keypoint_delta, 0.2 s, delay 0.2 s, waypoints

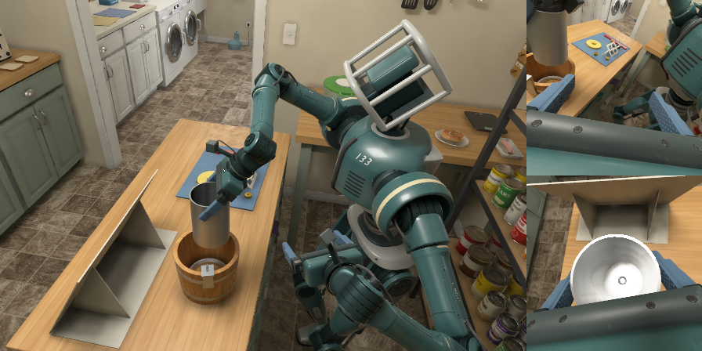R -112 605 685, -63 77 -8, -11 1 99, 99. L 143 580 537, -23 35 91, 96 -8 27, 110. Base. Camera 1772, 4 60 80, 100 -6 0

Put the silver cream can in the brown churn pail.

R490590490499501510501499490 L500500500 B500500500
